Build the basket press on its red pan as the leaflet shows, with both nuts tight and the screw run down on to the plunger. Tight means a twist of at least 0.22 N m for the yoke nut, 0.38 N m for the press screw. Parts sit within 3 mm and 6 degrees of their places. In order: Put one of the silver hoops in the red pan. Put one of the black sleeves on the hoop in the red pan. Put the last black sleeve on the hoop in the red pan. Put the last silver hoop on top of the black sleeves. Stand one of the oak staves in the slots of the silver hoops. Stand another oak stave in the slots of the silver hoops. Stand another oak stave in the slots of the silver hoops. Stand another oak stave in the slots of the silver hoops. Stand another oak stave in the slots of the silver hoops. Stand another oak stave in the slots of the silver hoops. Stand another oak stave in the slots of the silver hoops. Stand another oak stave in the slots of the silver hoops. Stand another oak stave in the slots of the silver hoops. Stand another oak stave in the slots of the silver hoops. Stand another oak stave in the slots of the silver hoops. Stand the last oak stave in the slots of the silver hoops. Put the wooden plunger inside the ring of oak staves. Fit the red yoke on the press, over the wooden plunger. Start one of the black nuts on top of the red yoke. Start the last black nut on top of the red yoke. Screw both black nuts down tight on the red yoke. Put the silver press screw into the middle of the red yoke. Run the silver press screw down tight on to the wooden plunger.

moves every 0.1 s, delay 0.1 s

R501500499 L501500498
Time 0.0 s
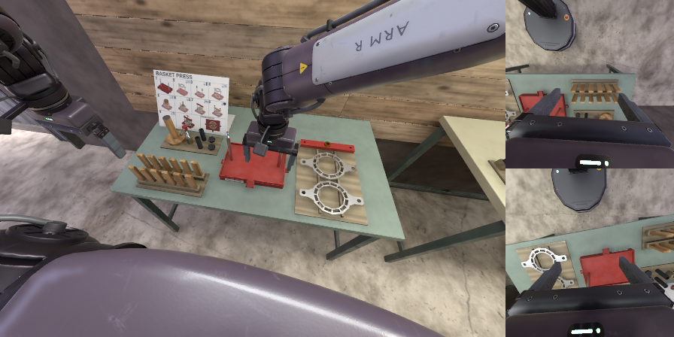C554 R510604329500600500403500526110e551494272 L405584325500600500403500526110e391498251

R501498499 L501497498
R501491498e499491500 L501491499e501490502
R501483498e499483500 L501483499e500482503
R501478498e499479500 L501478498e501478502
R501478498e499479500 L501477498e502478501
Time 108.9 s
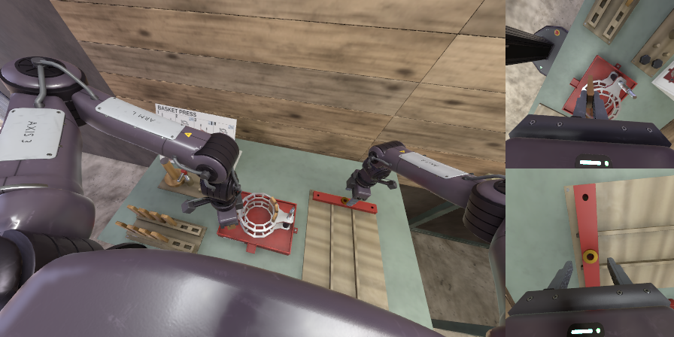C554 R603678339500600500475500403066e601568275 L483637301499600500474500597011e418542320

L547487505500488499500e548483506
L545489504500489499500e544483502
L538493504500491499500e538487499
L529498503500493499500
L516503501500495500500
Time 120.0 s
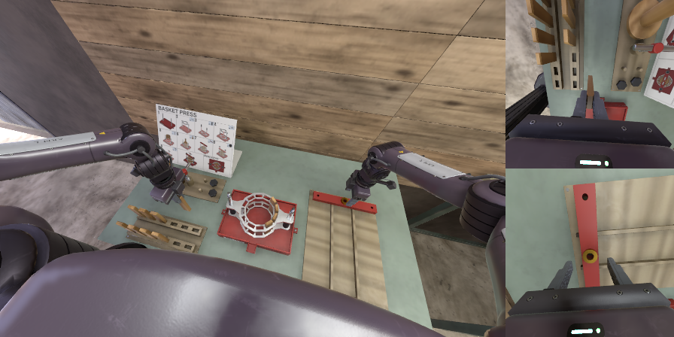C554 R603679339500600500475500403066e601569276 L435650324500600500531500595011e379552285

L545487523500504500500
L546488521501504500500
L548488518501504500500e538494538
Re498501502 L550487513500504500500e542488535
L550487507500504500500e543483530
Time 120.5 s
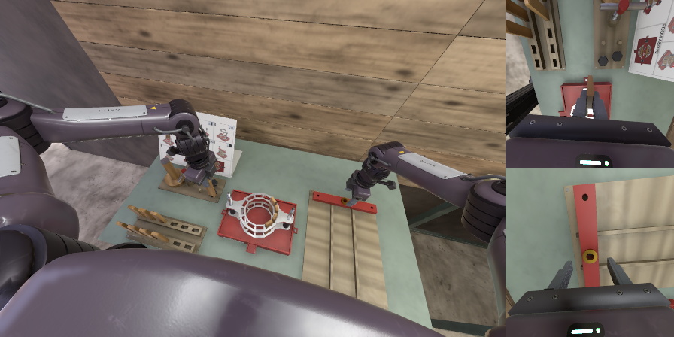C554 R603679339500600500475500403066e602569276 L460643337500600501538499593011e397550307

L551487501500504500500e546478526
L551487496500503499500e547477521
L550488493500503499500e548481517
L549489491500504500500e548489514
L549489490500504500500e547488510
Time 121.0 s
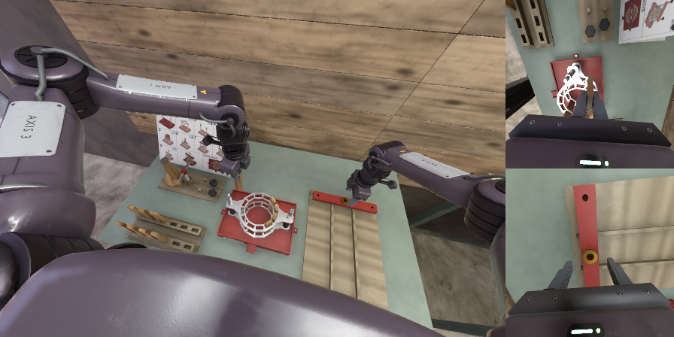C554 R603678338500600500475500403066e602568275 L488635338500600500544500590011e421539320

L546491491501503499500e546485505
L538494493501503499500
L529498494
L517503496500501500500
L507507498
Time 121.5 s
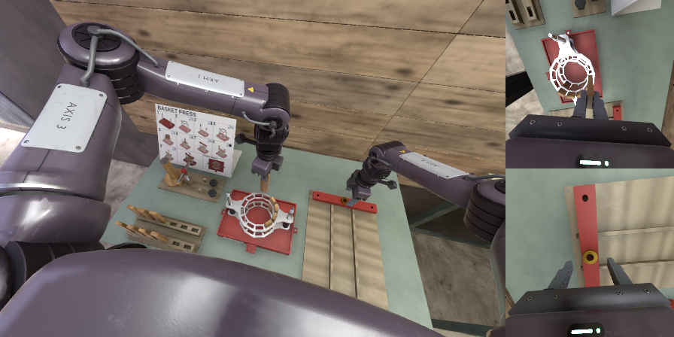C554 R603678339500600500475500403066e601568276 L511630334500600501549499587011e442534324

hold
hold
hold
hold
L499501499
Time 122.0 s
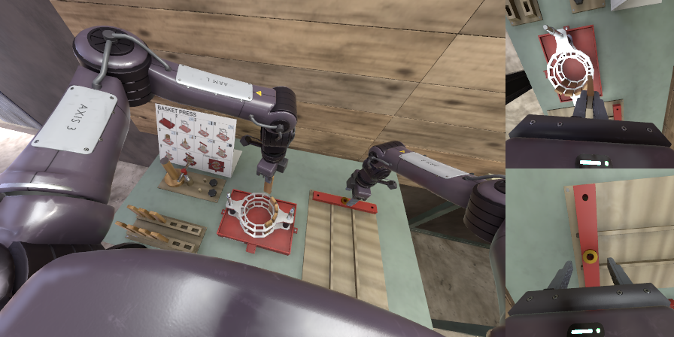C554 R603678338500600500475500403066e602568275 L513632333500600501549499587011e445535324

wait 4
L498501499
hold
hold
L498500499
hold
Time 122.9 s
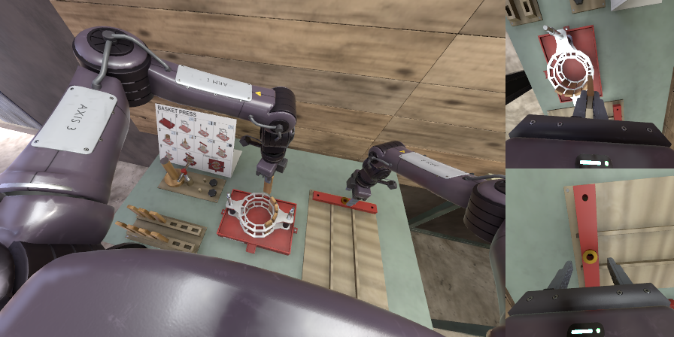C554 R603678338500600500475500403066e601568275 L513632333500600501549499587011e445535324

hold
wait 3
L500506499
L500512499499500499500
L500518498
L499523499
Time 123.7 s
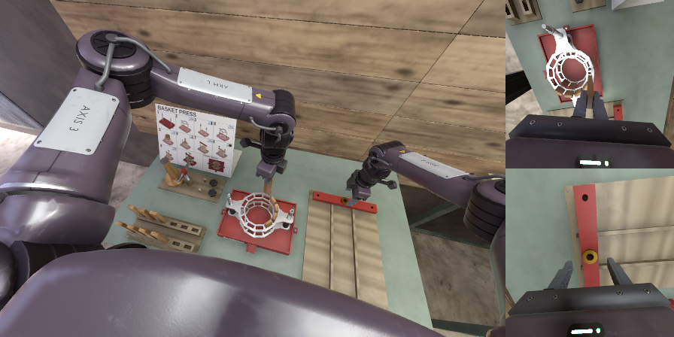C554 R603678338500600500475500403066e601568275 L513635333501600500549500587011e445537324

L499524499
L499522499
L499525499e506510501
L499530499
L499533499
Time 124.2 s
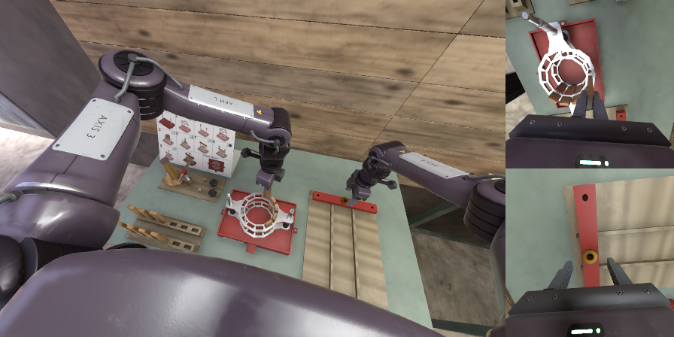C554 R603678338500600500475500403066e601568275 L513648333501600500549500587011e447544325

L499534499
L499529499
L499523499
L499516499
L499510499
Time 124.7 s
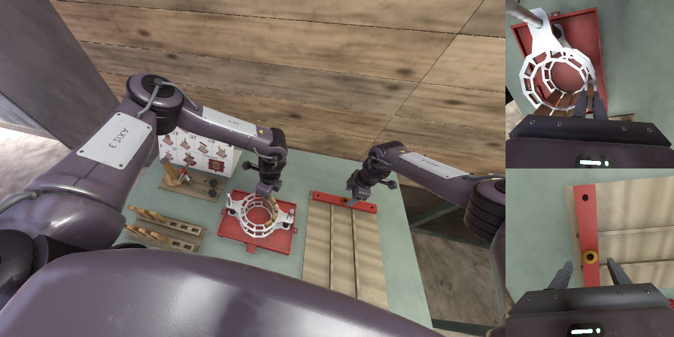C554 R603678338500600500475500403066e601568275 L513664333501600500549500587011e451553325

L499505499
hold
hold
L499500499500501500519
hold
hold
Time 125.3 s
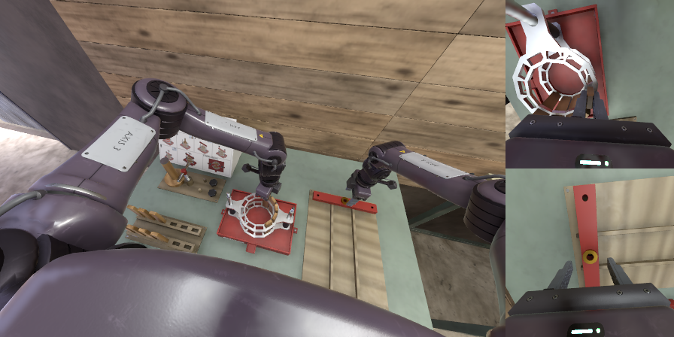C554 R603678338500600500475500403066e601568275 L513666333501600500550500587011e451555325

hold
hold
hold
L499500499
L499494499
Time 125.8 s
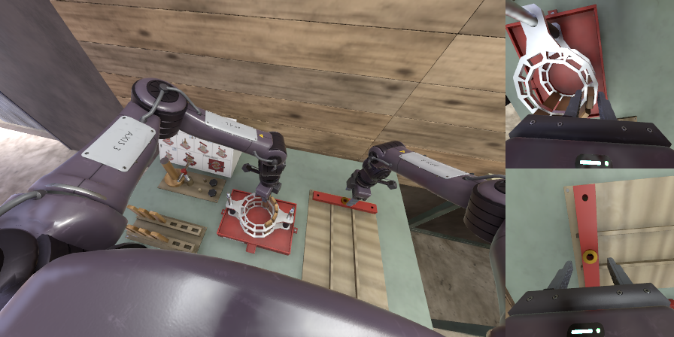C554 R603678338500600500475500403066e601568275 L513666333501600500550500586030e451555325

L499486499
L499474499e496482501
L496466497500499500500e491477501
L486466490e481478500
L473472481500498500500e469481499
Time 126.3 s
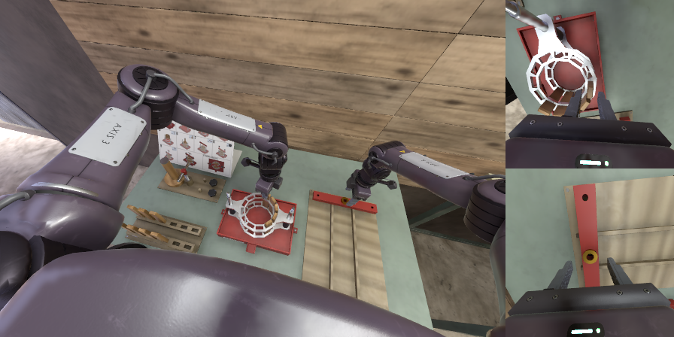C554 R603678338500600500475500403066e601568275 L512655333501600500550499587030e448548325

L462481475500497500500e462486497
L456489472500496500500e459491494
L453494471499496500500e456495491
L452496473499497500500e456496488
L450500476500497501500
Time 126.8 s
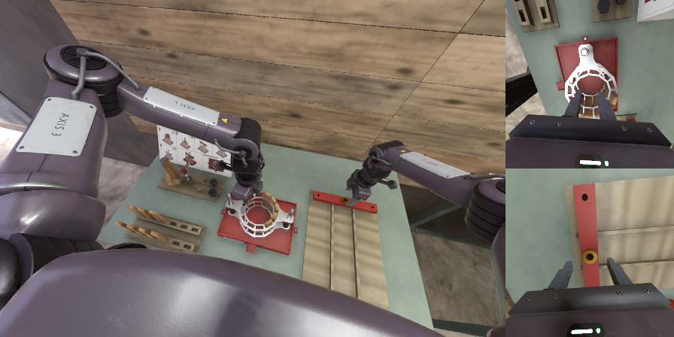C554 R603678338500600500475500403066e602568275 L492645320501600500545499590030e427541322

L448504479500496501500
L448506482500496500500e447511472
L447508485500496500500e446515465
L447509486499496500500e446518457
L447509487500497500500e448516449
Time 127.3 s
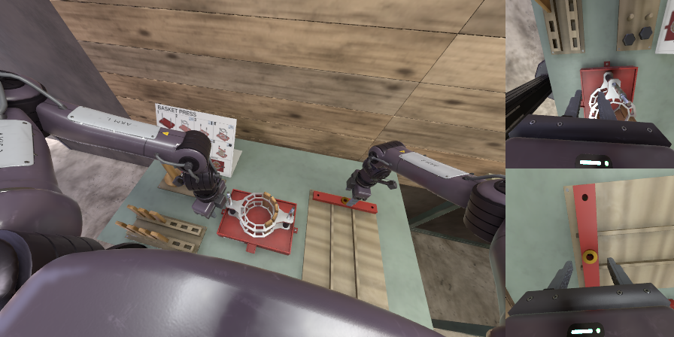C554 R603678338500600500475500403066e602568275 L464647310501600500538499592030e398544308

L447510486500497501500e456513443
L448510486500496501500e462512437
L447509487500496500500
L446509487500496501500
L449509487500496501500
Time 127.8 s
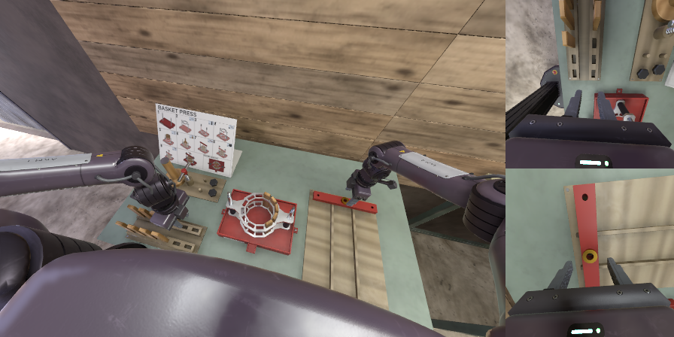C554 R603678339500600500475500403066e602568276 L436652303501600500532500595030e374552274

L452510488500497500500
L460511490500497500500e498500459
L470511492e501502474
L483511496500499501500
L493510498
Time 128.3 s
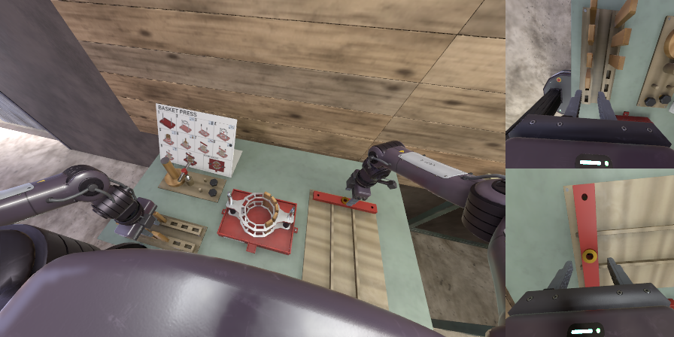C554 R603678339500600500475500403066e602568276 L412657298501600500526500596030e370552247

hold
L500502498
hold
hold
L501500499
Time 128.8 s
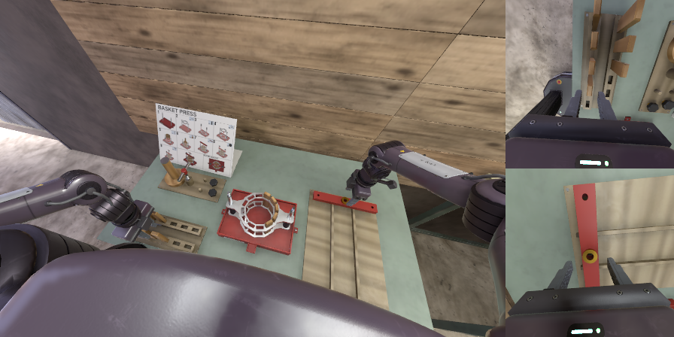C554 R603678339500600500475500403066e602568276 L410659297500600500526500597030e370552247

hold
hold
hold
L502501499
hold
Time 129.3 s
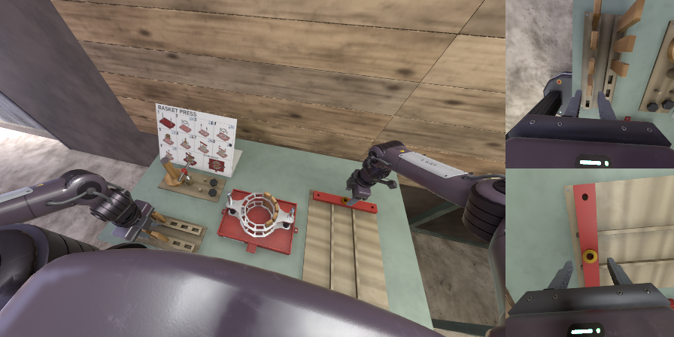C554 R603678339500600500475500403066e602568276 L410659297500600500526500597030e370552247

hold
L501500499
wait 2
L500507498
L500515498501500500500e500494514
L500523499e499491525
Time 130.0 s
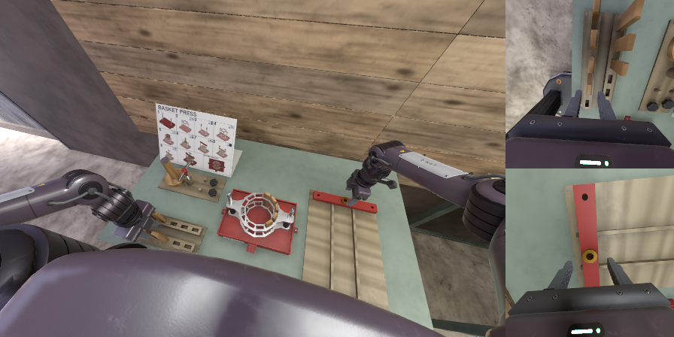C554 R603678339500600500475500403066e602568276 L410660297500600500526500597030e370552248

L500526499e501494529
L501521499e502499523
L501514499e501500515
L500507498
hold
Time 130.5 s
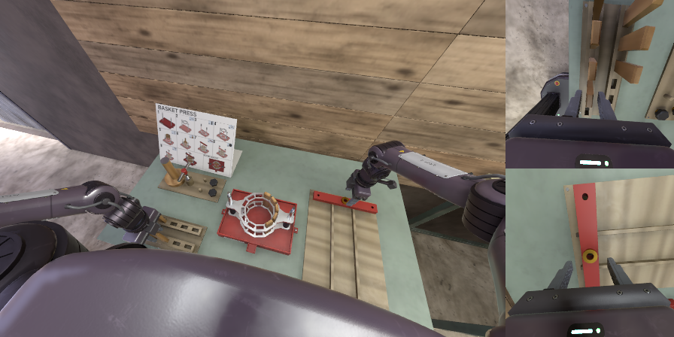C554 R603678339500600500475500403066e602568276 L410671297500600500526500597030e371550259

hold
hold
L501500500500500500470
hold
hold
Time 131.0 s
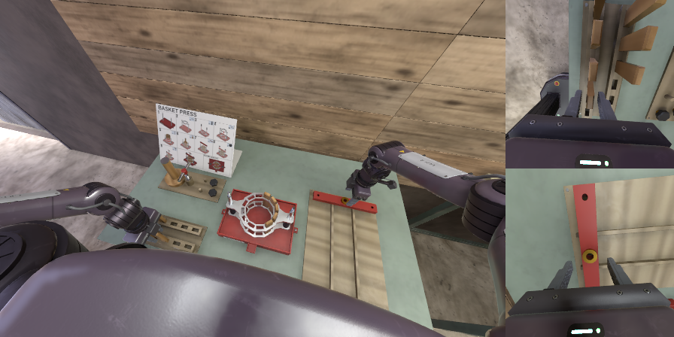C554 R603678339500600500475500403066e602568276 L410672297500600500526500597030e371550260

hold
L500501498
hold
hold
hold
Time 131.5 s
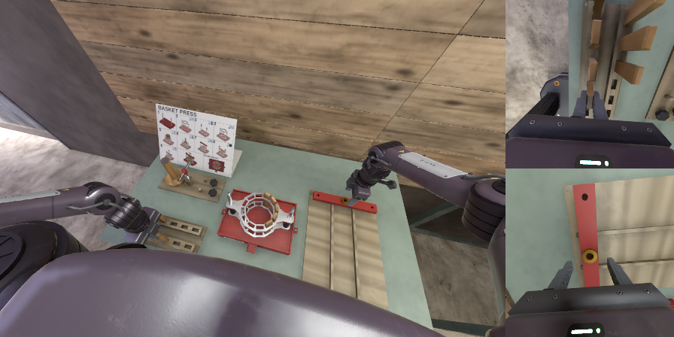C554 R603678339500600500475500403066e602568276 L410672297500600500526500597011e371550260

L501500499
L501494499
L501486499
L500473499
L502462499
L510460499500499500500
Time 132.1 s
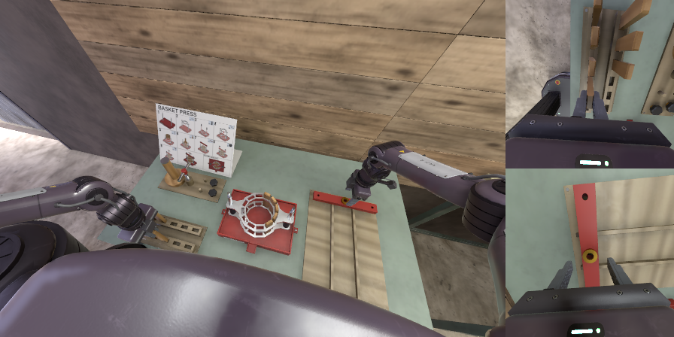C554 R603678339500600500475500403066e602568276 L410663297500600500526500597011e370548254

L520464499500498500500
L535473501500497500500
L548481503499496500500
L553486503499496500500
L554488503500496500500
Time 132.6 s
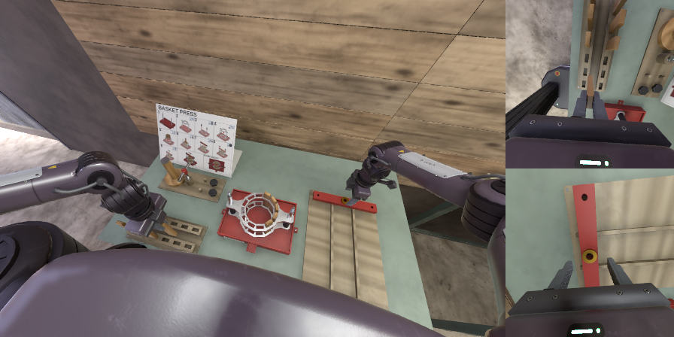C554 R603678339500600500475500403066e602568277 L428647298500600500521500598011e371549258

L555488502500496500500
L554488501500495500500e531507572
L554488501500495500500e539503570
L555488502500496500500e549494567
Re497500503 L556489502500496499500e557481561
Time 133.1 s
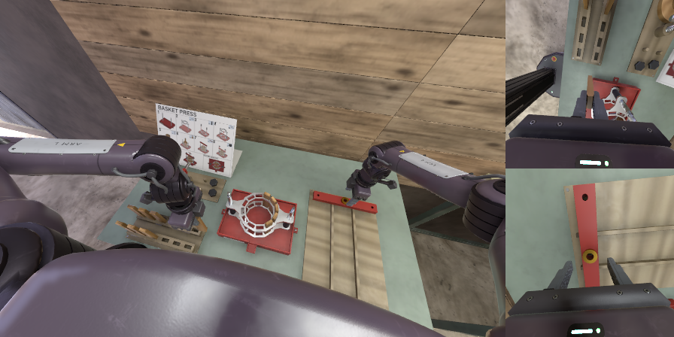C554 R603678339500600500475500403066e602568276 L457640300500600500513500599011e384553294

L554489503500495499500e563470551
L553488502500495500500e565465540
R500498499501501500500 L554487501500496500500e567465529
L552489501500496500500e560474519
L550490501500496499500e555476510
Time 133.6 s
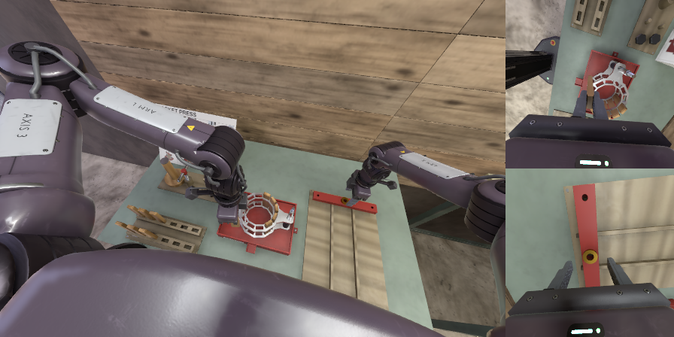C554 R603678338500600500474500403066e602568275 L486633301499600500505500600011e418538319

L542494501500497499500e546483505
L532498501500498499500
L519503501500498499500
L508507500
L501506499
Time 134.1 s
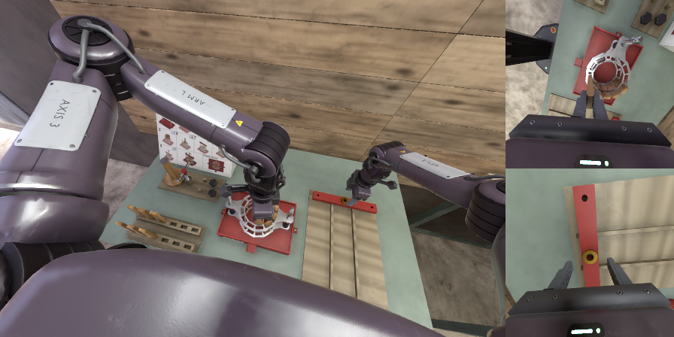C554 R603678339500600500474500403066e602568275 L504631303500600500499500600011e440532323

hold
L499501499
hold
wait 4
L497501499
hold
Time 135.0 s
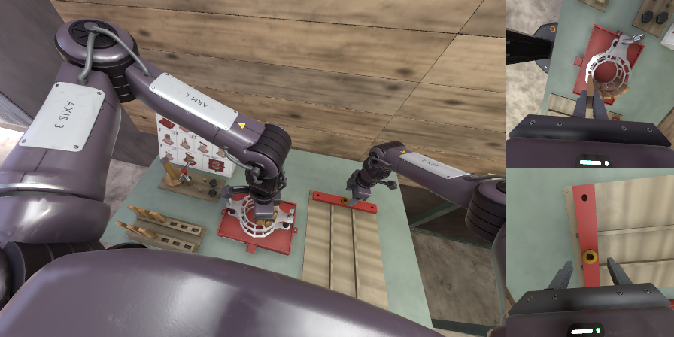C554 R603678338500600500474500403066e602568275 L505632302500600500500500600011e441533323

hold
hold
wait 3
L499505499
L499511499501500499500
L499519499
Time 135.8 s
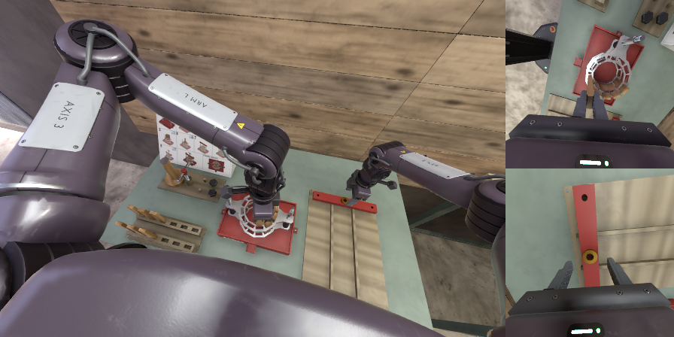C554 R603678339500600500474500403066e602568275 L505633303500600500500500600011e441533323

L500524499
L499524499
L499522499
L499525499e504512502
L499530499e508515501
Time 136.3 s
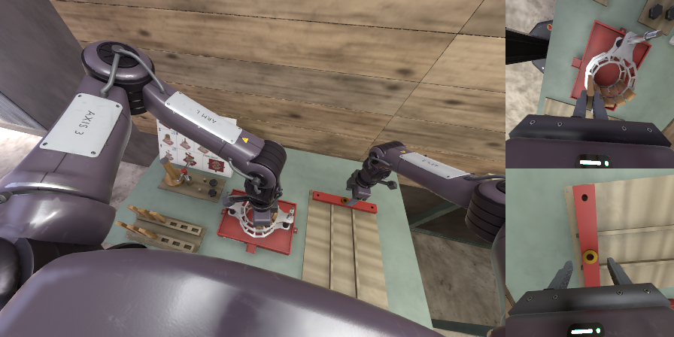C554 R603678338500600500474500403066e602568275 L505644302501600501500499600011e443541325

L499533499e508518501
L500533499e507519501
L499529500
L499523499
L499516499
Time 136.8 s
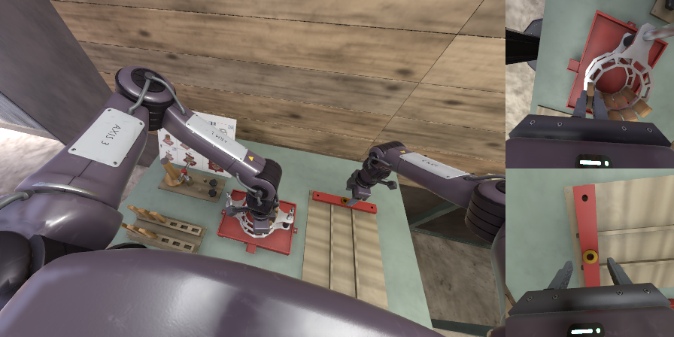C554 R603678339500600500474500403066e602568275 L505662302501600501500499600011e447551325

L499510499
L499505499
hold
hold
L499501499500500500519
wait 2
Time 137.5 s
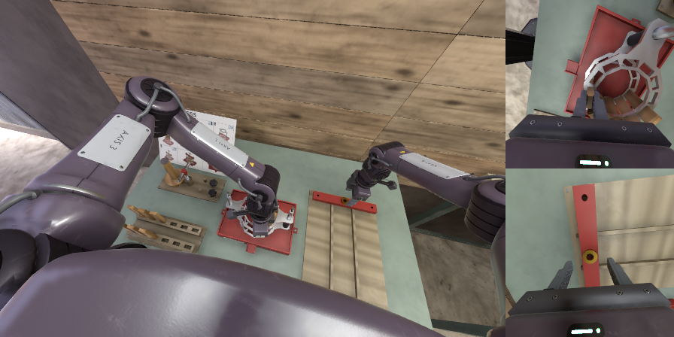C554 R603678338500600500474500403066e602568275 L505666302501600501500499600011e448554325

hold
hold
hold
L500499500
L500494500
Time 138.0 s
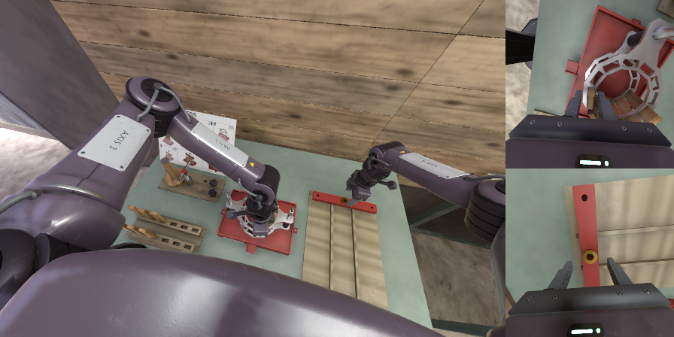C554 R603678338500600500474500403066e602568275 L504666302501600501500499600030e448554325

L499488499
L498478499
Re497500503 L496470500e490477500
L486472500500501500500
L473479502500502500500
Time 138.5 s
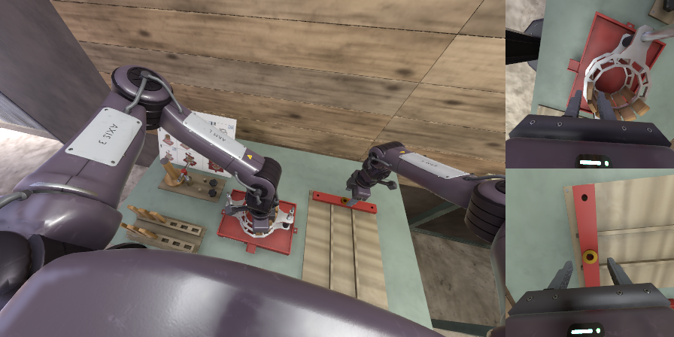C554 R603678338500600500474500403066e602568275 L504657303501600501500499600030e446548325

L461489505500503500500
L451498506499504500500e451489491
L448503506499504500500e444498486
L448504506500504500500e437510479
L448504505500504500500e435516471
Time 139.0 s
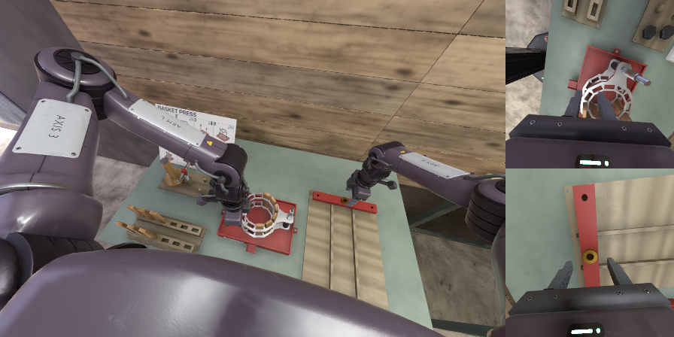C554 R603678339500600500474500403066e602568275 L483651306501600500505500600030e422542321

L448504505500503501500e438518464
L447504505500503501500e444513458
Re497502502 L448504506500504500500e450509453
L449504506500504500500e457506451
L448504506501504501500
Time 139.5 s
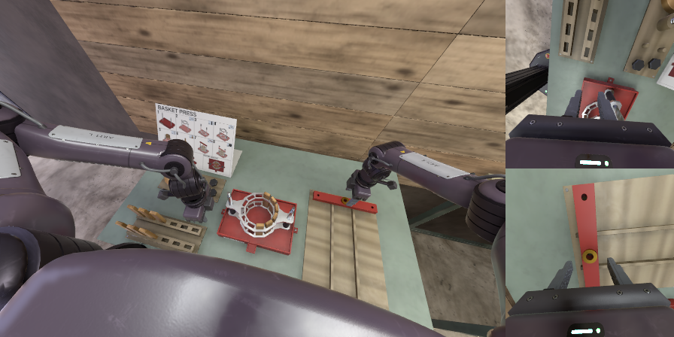C554 R603678338500600500474500403066e602568275 L455652309501600500513500599030e389550300

L449504506501504501500
L449504506500503501500
L449503506500503500500
L449503506500504500500
L451504506500504501500
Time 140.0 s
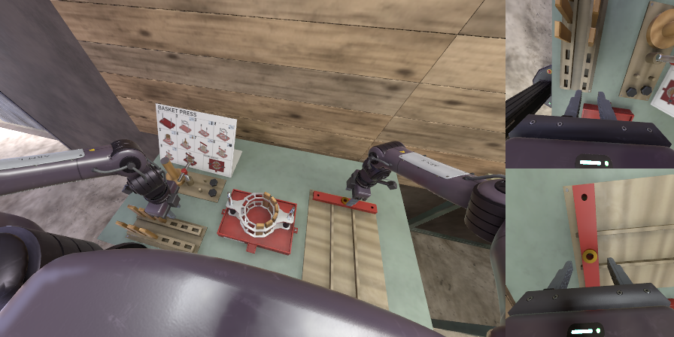C554 R603678339500600500474500403066e602568276 L426654313501600500519500598030e373552272

L455505505500504501500
L463506504500503501500
L472507503500502501500
L484508501
L494508500
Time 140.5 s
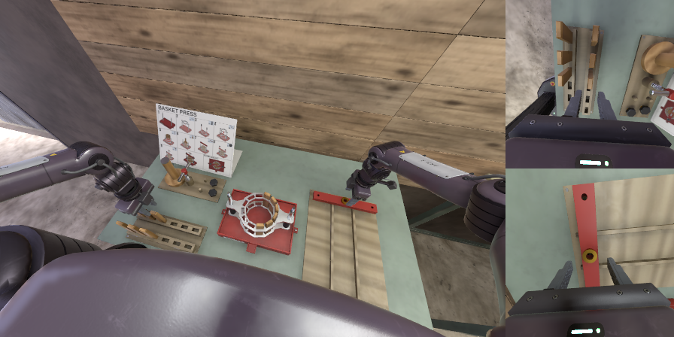C554 R603678339500600500474500403066e602568276 L404657316500600500525500597030e371552260

L500505499501500500500
L501502499
hold
hold
hold
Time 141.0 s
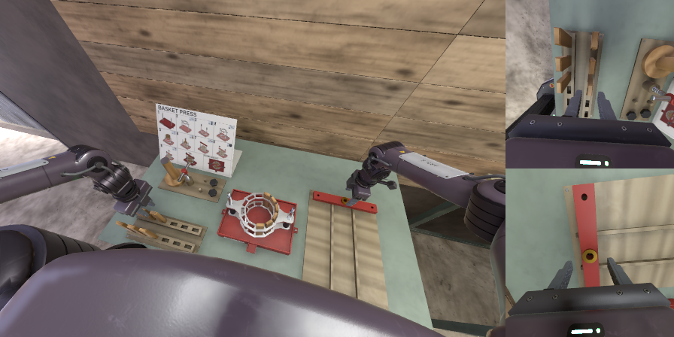C554 R603678339500600500474500403066e602568276 L402659317500600500525500597030e371552260

hold
L502500499
L503500499
hold
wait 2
L501507499
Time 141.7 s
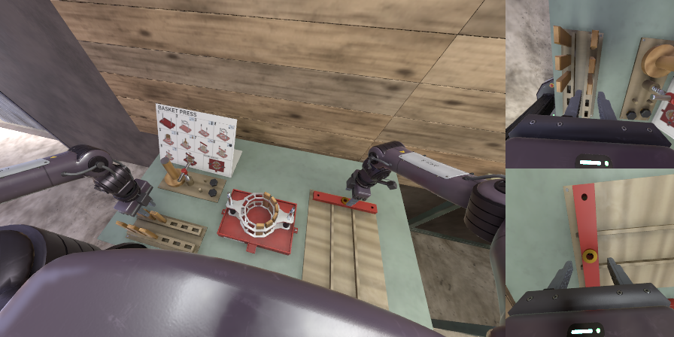C554 R603678339500600500474500403066e602568276 L402659317500600500525500597030e371552261

L501515499
L501523499
L501527499500501500500
L501522499
L501513499
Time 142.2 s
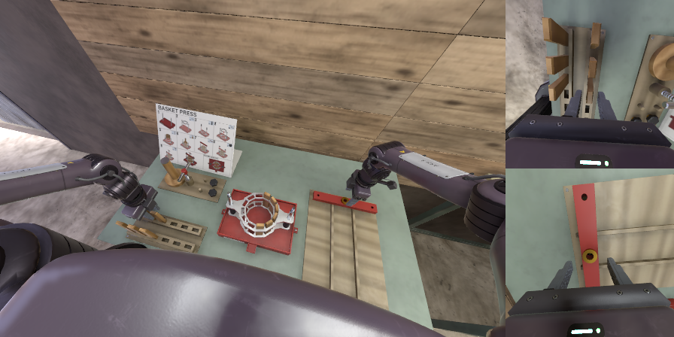C554 R603678339500600500474500403066e602568276 L403670317500600500526500597030e372552267

L501506499
hold
hold
L500500498500500500470
hold
hold
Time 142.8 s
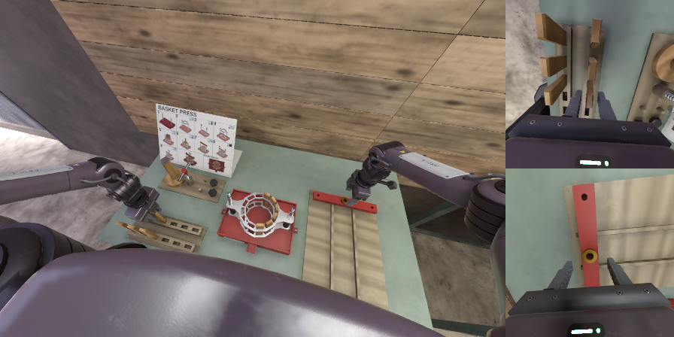C554 R603678339500600500474500403066e602568276 L403672317500600500526500597030e373552270

hold
hold
hold
L501499499
L501494499
L501487500
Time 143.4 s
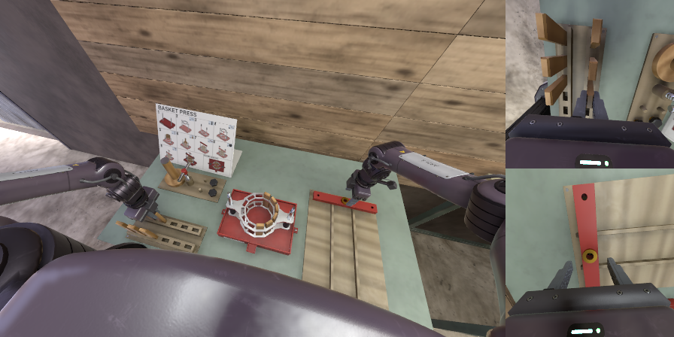C554 R603678339500600500474500403066e602568276 L403672316500600500526500597011e373552269

L501475499
L504466500
L515465503500499500500
L528469507500497500500
L540477511500497501500
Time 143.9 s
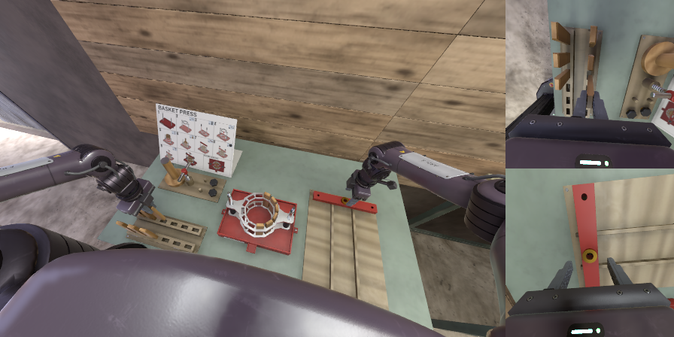C554 R603678339500600500474500403066e602568276 L406657318500600500525499597011e371552263

L547484514499497501500
L550487514499497500500
L550488513500496499500
L550488512500496500500
L550488512500496500500
